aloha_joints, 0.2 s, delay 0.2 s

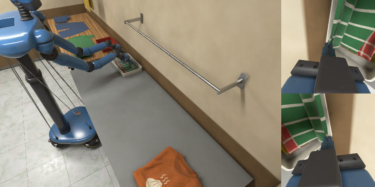R joints -17 40 56 -18 -52 -66, 799 -52 131, 73 -2 -68, 68 -2 73, 3. L joints -3 36 63 -1 -52 -89, 806 182 134, 74 -2 -68, -68 2 -74, 3. Torso joints 677. Base. Camera 142 -1434 1133, 35 63 -70, 87 -49 -1
[-0.051, 0.630, 1.108, -0.019, -0.910, -1.547, 0.03, -0.295, 0.697, 0.978, -0.306, -0.900, -1.156, 0.03, 0.677, 0.000, 0.000, 0.000]

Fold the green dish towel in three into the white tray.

[-0.052, 0.596, 1.153, -0.018, -1.001, -1.548, 0.04, -0.299, 0.661, 1.027, -0.267, -0.986, -1.178, 0.05, 0.677, 0.000, 0.000, 0.000]
